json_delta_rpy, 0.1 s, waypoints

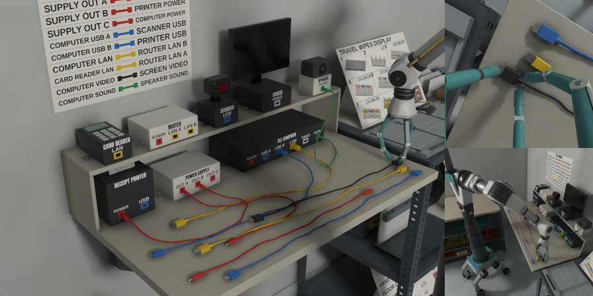R 179 -742 879, -1 -4 -100, 49 87 -4, 33, tips 0 -38 200, 13 7 200, -13 8 200. Base. Camera 107 860 1621, 35 -84 -42, -93 -38 -1

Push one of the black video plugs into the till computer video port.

{"arm": {"position": {"x": 3.6, "y": 1.5, "z": -12.3}, "rotation": {"roll": 0.7, "pitch": -0.2, "yaw": -0.8}, "grip": 0.20, "thumb": {"thumb_x": 0.0, "thumb_y": -0.4, "thumb_z": 0.1}, "index": {"index_x": 0.5, "index_y": 0.0, "index_z": 0.1}, "middle": {"middle_x": -0.8, "middle_y": -0.3, "middle_z": 0.2}}, "base": {"forward": 0.0, "left": 0.1, "turn_left": 0.0}}
